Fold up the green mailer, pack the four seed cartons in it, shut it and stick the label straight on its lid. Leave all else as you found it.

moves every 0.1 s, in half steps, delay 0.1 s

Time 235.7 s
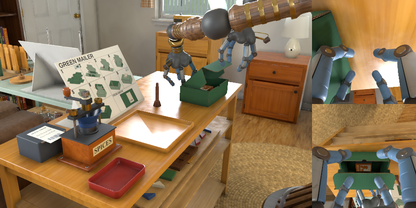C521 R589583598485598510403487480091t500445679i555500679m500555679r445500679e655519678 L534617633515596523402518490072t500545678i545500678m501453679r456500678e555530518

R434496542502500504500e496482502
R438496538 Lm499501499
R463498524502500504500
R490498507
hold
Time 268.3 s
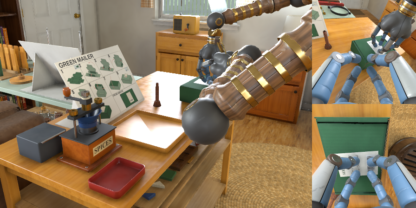C521 R569604612498600502519502402047t500464679i529500678m500531678r466499679e671506623 L560584557473544586533421551038t500530679i528500678m500472679r472500678e530571407

R519424535t500496500r493501500e526456503 L495482462t500510500e462456480
R534438562t500503500r500501500e538464502 L495482467e470462483
R542450580e546472498 L498490481e486480489
R545456585e543476497 L501498493e495494498
R544458588500500500500e539476497 Le498498501
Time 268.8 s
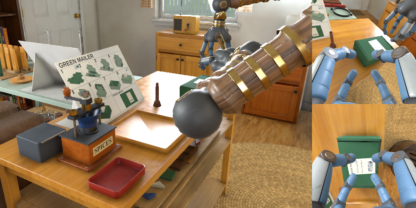C521 R578587629498600501519502402060t500460679i540500679m500539679r460500679e682496623 L559581551473544586533420551060t500539679i540500679m500460679r460500678e524565402

R544456588e536480496
R545456585e527478496
R543460577e522480496
R528476544
R509490514
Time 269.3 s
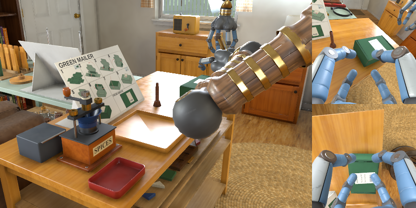C521 R588577650497600501519502402060t500460679i540500679m500539679r460500679e690491622 L559581551473544586533420551060t500539679i540500679m500460679r460500678e524565402

hold
hold
hold
hold
R500498496
L504500498
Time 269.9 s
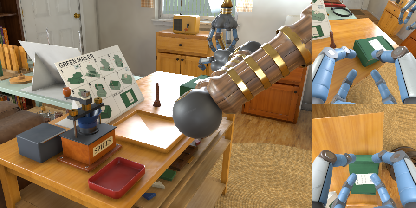C521 R588577650498600502519502402060t500460679i540500679m500539679r460500679e690491622 L559581551473544586533421551060t500539679i540500679m500460679r460500678e524565402

R500500496
R500500496
L501502497
hold
hold
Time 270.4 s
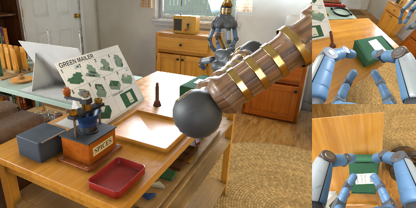C521 R588577650498600502519502402060t500460679i540500679m500539679r460500679e690491622 L559581551473544586533421551060t500539679i540500679m500460679r460500678e524565403

hold
hold
hold
hold
hold
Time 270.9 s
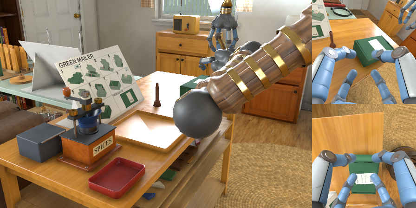C521 R588577650498600502519502402060t500460679i540500679m500539679r460500679e690491622 L559581551473544586533420551060t500539679i540500679m500460679r460500678e524565403

done
